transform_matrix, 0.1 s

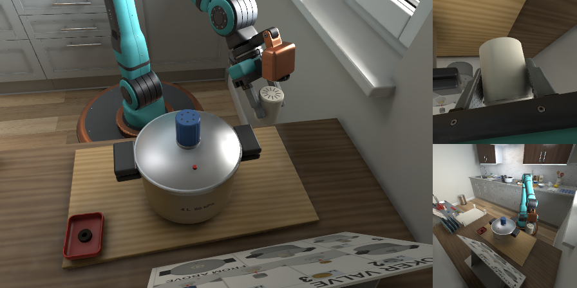R 668 130 151, 69 11 -72, -16 99 0, 55. Camera 1046 -265 614, -55 37 -75, 50 86 6
matrix: -0.707 -0.161 0.689 0.668 -0.115 0.987 0.112 0.130 -0.698 0.000 -0.716 0.151; gripper: 0.055

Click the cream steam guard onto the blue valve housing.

matrix: -0.714 -0.110 0.692 0.670 -0.079 0.994 0.076 0.111 -0.696 0.000 -0.718 0.198; gripper: 0.045
